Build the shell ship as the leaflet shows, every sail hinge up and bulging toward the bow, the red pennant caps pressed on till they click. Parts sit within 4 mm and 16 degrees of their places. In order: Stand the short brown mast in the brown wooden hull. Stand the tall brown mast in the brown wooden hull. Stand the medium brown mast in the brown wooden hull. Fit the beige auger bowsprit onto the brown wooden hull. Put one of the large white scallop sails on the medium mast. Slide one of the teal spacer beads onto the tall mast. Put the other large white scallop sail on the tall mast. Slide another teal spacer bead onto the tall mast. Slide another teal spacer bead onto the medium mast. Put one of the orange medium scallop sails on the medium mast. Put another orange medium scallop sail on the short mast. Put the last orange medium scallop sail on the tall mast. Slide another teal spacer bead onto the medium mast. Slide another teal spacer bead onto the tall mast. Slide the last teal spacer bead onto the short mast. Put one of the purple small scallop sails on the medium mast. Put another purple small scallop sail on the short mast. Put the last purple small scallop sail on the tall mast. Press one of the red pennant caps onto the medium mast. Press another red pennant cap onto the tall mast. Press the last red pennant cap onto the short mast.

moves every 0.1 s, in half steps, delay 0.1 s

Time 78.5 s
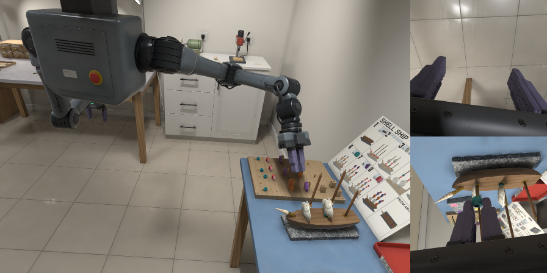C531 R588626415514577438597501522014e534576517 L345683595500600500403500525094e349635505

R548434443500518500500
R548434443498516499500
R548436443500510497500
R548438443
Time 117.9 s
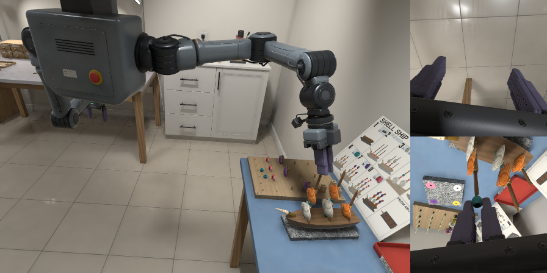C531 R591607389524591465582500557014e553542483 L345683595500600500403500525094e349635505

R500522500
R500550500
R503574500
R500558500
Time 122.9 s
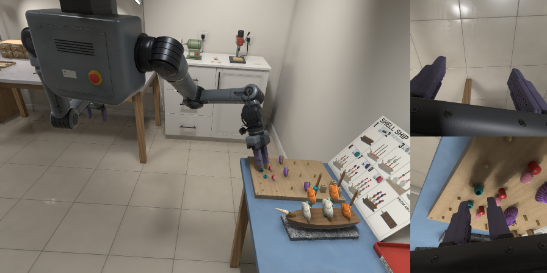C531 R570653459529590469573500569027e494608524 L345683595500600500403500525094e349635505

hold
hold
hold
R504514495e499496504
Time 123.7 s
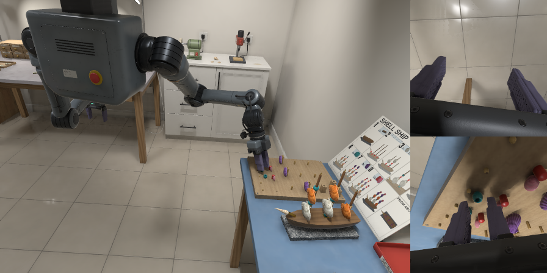C531 R571658457529591469573500569027e496606525 L345683595500600500403500525094e349635505

R501510498500500500500e506486509
hold
hold
R500500500
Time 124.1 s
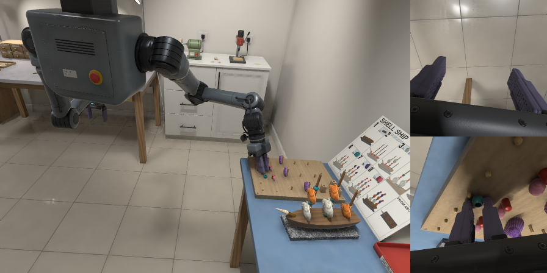C531 R572661457529591469573500569014e496604527 L345683595500600500403500525094e349635505

hold
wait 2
R500488500e510480513
R502470497500502500500e524460521
R513450480500508500500e554442518
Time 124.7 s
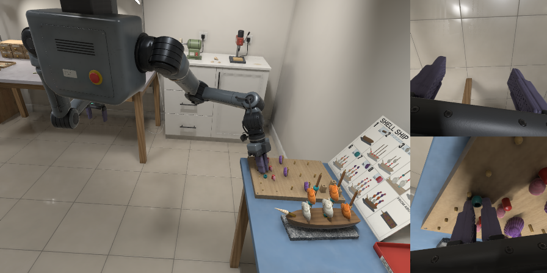C531 R571660457529590469573500569014e497602528 L345683595500600500403500525094e349635505

R525436456500516500500e586418512
R535434441500524500500e598416496
R539434435499528502500e598418479
R539436432499530502500e593422467
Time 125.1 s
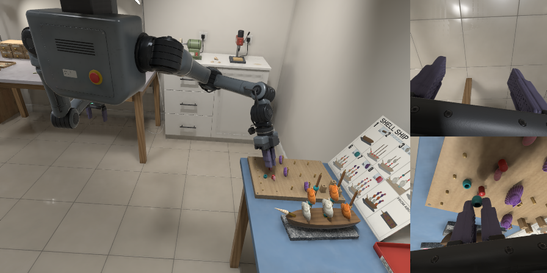C531 R576647448526591466580499560014e514586530 L345683595500600500403500525094e349635505

R539438429500530500500e581440456
R539438429500528500500e575436451
R539440429500528500500e570428447
R540440430498530499500
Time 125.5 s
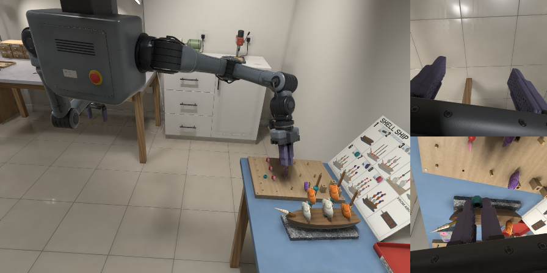C531 R585633433517591461592500540014e533570520 L345683595500600500403500525094e349635505

R540440430498530499500e554442435
R539442429500528500500e553432427
R539442429501526498500e545428424
R540442427500520497500e536434422
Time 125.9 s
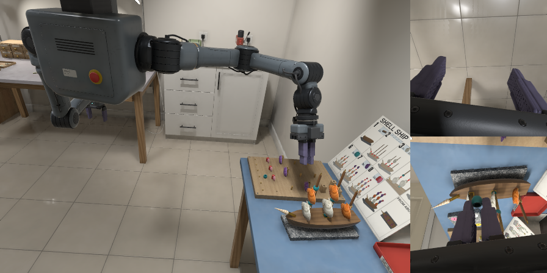C531 R594619417507591458598500518014e546556505 L345683595500600500403500525094e349635505

R540442427500512500500e531448418
R540442427500506500500e526460409
R537446428e518458413
R531456436e512464421
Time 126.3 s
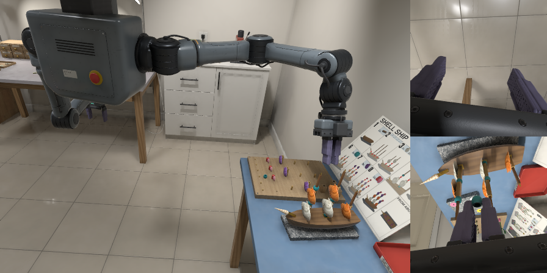C531 R602606401503591458600500507014e553543486 L345683595500600500403500525094e349635505

R525470451e506474439
R512484474
R503496492
hold
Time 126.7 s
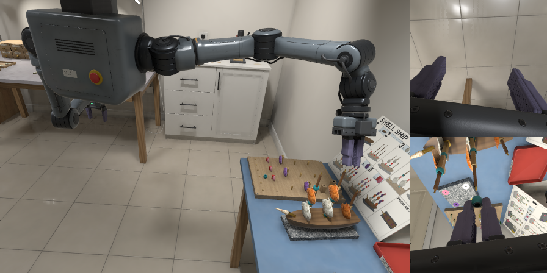C531 R608599390503591458600500507014e554537473 L345683595500600500403500525094e349635505

hold
R500512500
R499524502
R499526502
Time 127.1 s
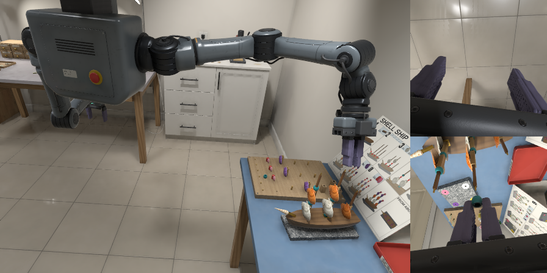C531 R608600389503590458600500507014e554538473 L345683595500600500403500525094e349635505

R500520503
R500518500
R501522498
R500550500
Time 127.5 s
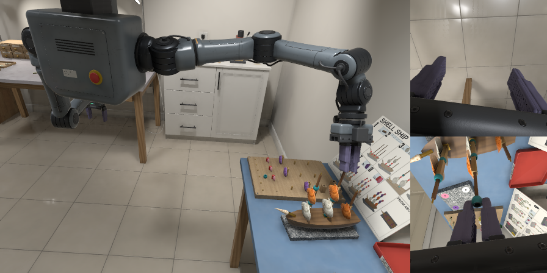C531 R607605390503590458600500507014e555539474 L345683595500600500403500525094e349635505

R500574500
R500558500
R500528500500500500513
R502510501
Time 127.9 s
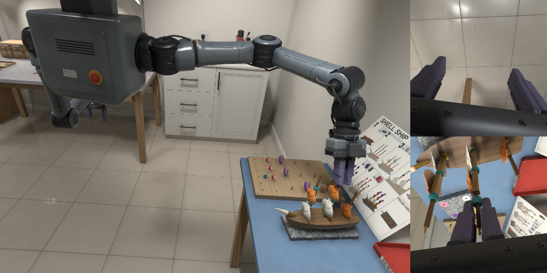C531 R607618389503590458600500507014e555543473 L345683595500600500403500525094e349635505

R502504501
hold
hold
hold
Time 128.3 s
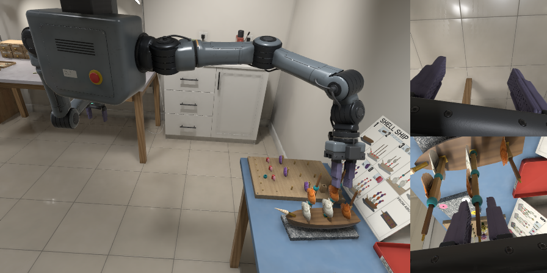C531 R608619390503591458600500507027e555544473 L345683595500600500403500525094e349635505

hold
hold
R493494522499492502500
R488490546497482500500
R479494562496474499500
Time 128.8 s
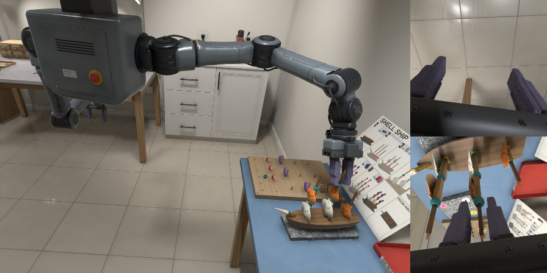C531 R607618393505590457599500512027e555544476 L345683595500600500403500525094e349635505

R466502565493470500500
R459510564491468498500
R459516564492466497500
R459518561494466498500e461518585
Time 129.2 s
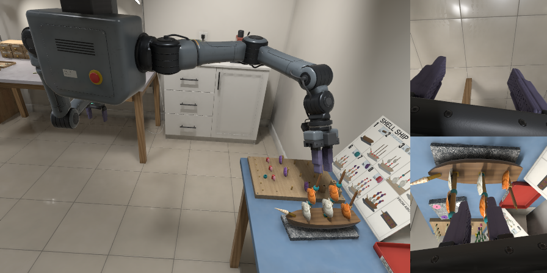C531 R599619407517588455594500535027e549547498 L345683595500600500403500525094e349635505

R460522560494468498500
R461528558494468498500
R458530556492468497500
R458534556494466495500
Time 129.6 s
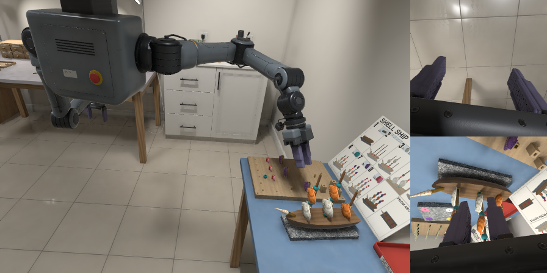C531 R590624421530585457581500558027e540552515 L345683595500600500403500525094e349635505

R461538555496466495500
R463540552496468495500
R463544549495468496500
R464548548496466495500e455534536
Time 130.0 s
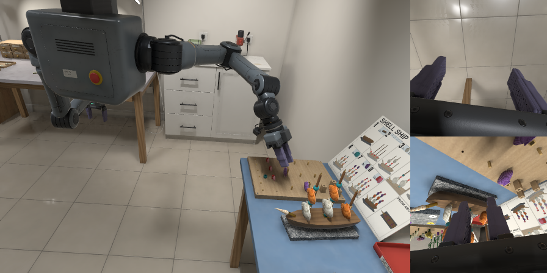C531 R582633433544582463564500577027e529559527 L345683595500600500403500525094e349635505

R467550547495466494500e451538528
R469554544495468494500
R470556543498468493500
R477550538499472494500
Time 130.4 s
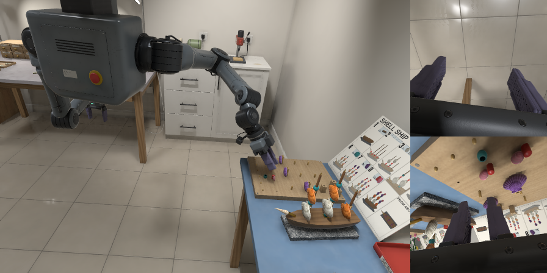C531 R574645444556578474542501591027e518568535 L345683595500600500403500525094e349635505

R486540529498478496500e466530509
R492522517500488497500
R499506504
hold
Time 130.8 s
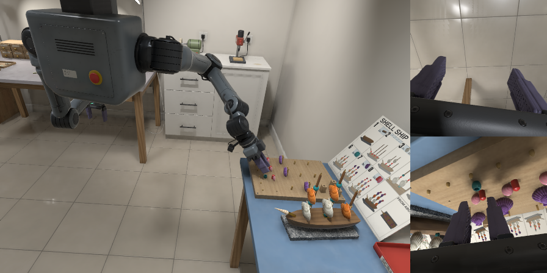C531 R571652449561577481529500596027e510576537 L345683595500600500403500525094e349635505

R500500500500500500500
hold
R500504500
R506516499
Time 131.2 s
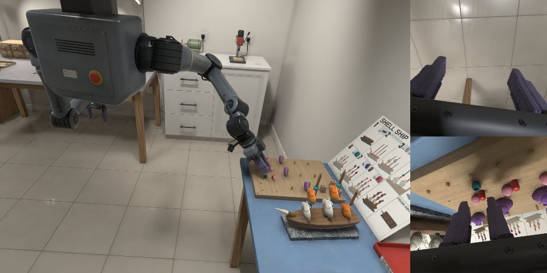C531 R571652449561577481529500596027e510576537 L345683595500600500403500525094e349635505

R510528497
R510530497
R508528499500500500473
R506520499
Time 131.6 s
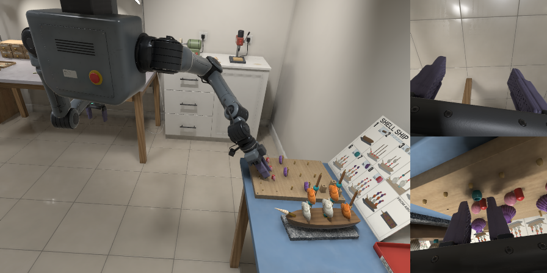C531 R573658448561577481529500596027e510579536 L345683595500600500403500525094e349635505

R503512500
hold
R500502500
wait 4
R500488500e504490501
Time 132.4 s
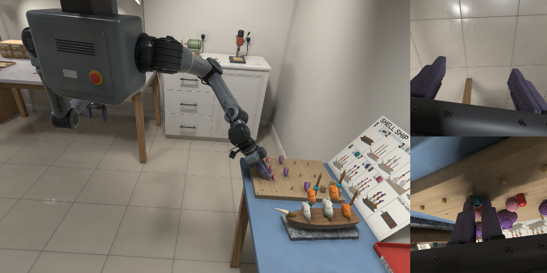C531 R574660448561577481529500596014e510580535 L345683595500600500403500525094e349635505

R502472497500502500500e506484502
R518456483500514500500e517474500
R534446468500526500500e533466493
R547446455500532500500e546464482
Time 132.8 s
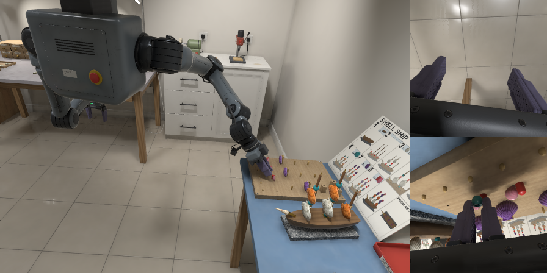C531 R575654447561576478533500594014e512577535 L345683595500600500403500525094e349635505

R553450447500536500500e551464476
R555454444500536500500e553466470
R558456443500536500500e553468467
R558458443500536500500e551472463
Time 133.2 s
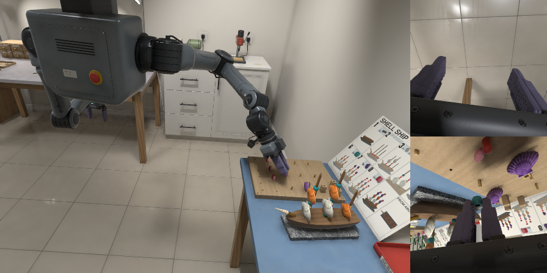C531 R586643435553577463557500582014e523569530 L345683595500600500403500525094e349635505

R556460442500536500500e551474456
R556462442500536500500e549472455
R557460441500536500500
R558462443500536500500
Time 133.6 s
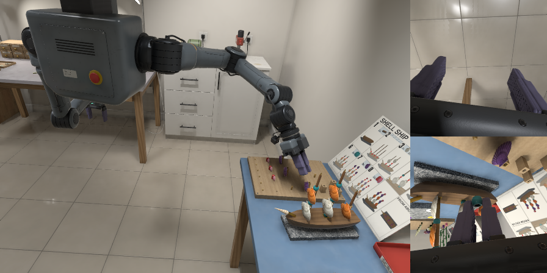C531 R599634422540577450578500563014e535562520 L345683595500600500403500525094e349635505

R558464443500536500500
R557464441498536499500
R556464439500536500500
R554466435500536500500
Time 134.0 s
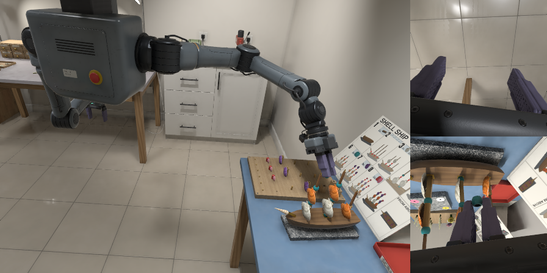C531 R612626409525577441592500538014e546557505 L345683595500600500403500525094e349635505

R551472436500534500500
R542480441500530500500
R529488452500522500500
R514494471498510499500
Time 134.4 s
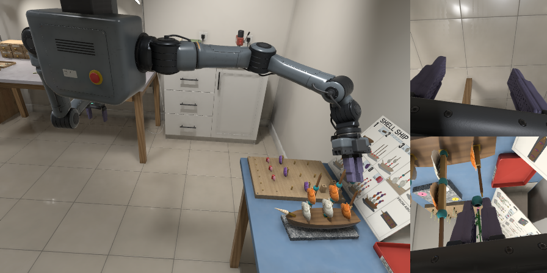C531 R623619395507577436599501512014e554551481 L345683595500600500403500525094e349635505

hold
R502502504501500498500
hold
hold
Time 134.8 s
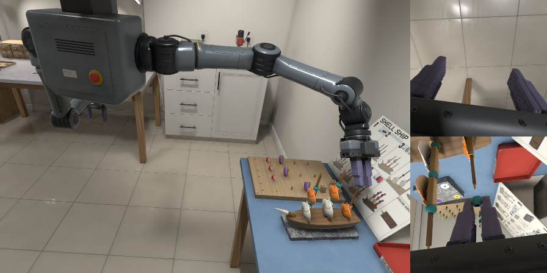C531 R625619391505577436600500507014e555550474 L345683595500600500403500525094e349635505

hold
hold
R498512499
R497524498
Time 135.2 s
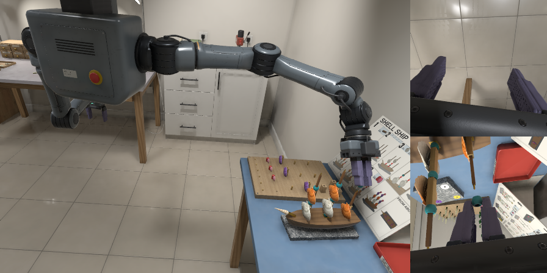C531 R625619391505577436600500507014e555550474 L345683595500600500403500525094e349635505

R497524498
R498518499
R500518500
R502522501
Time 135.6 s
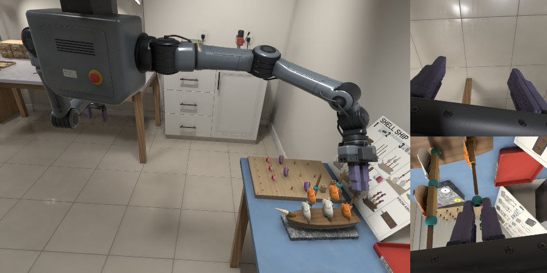C531 R624623391505577436600500507014e555552474 L345683595500600500403500525094e349635505

R502550501
R500574500
R498556499
R502528501500500500513
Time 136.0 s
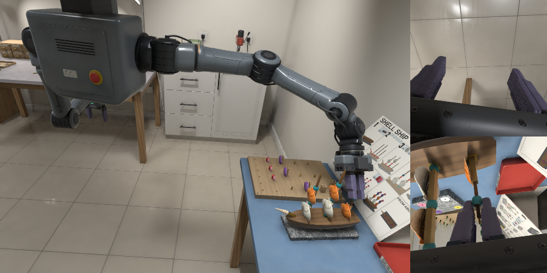C531 R624634391505577436600500507014e555557471 L345683595500600500403500525094e349635505

R503512502
hold
R498502499
hold
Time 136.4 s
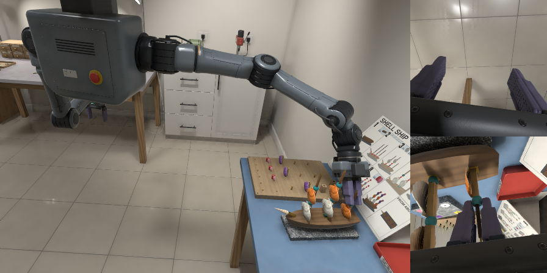C531 R625638391505577436600500507014e555559470 L345683595500600500403500525094e349635505

R500500500
hold
hold
hold
R495498534
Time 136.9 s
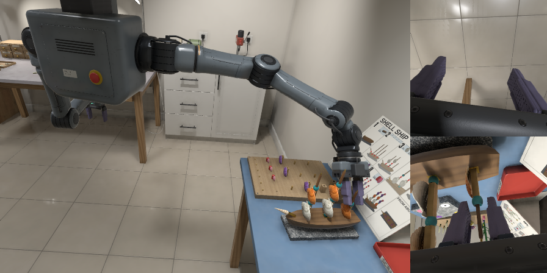C531 R624638391505577436600500507027e555559470 L345683595500600500403500525094e349635505

R488496569502500501504
R478498596504502501500e488478586
R470502603507504500500
R464506603507504500500
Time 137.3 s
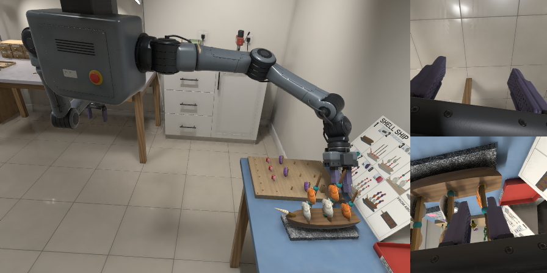C531 R621638407504578438600500506027e554557482 L345683595500600500403500525094e349635505

R461508601506504502500
R460512603508504503500
R460514603509506502500
R457514603507506500500
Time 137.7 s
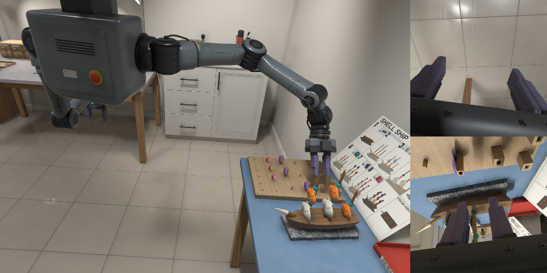C531 R612640430502582442600500504031e548552501 L345683595500600500403500525094e349635505

R458516601507504500500
R458518601509504502500e469474552
R457518600509504502500e467474547
R457520600507504500500e463482545
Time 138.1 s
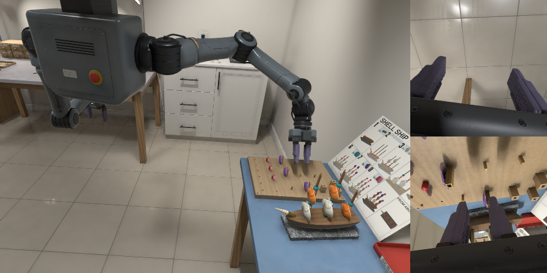C531 R603643453500585448600500500031e541548514 L345683595500600500403500525094e349635505

R459522597507504500500e466484542
R466524585507504500500e474486531
R475522566
R487512538503502500500
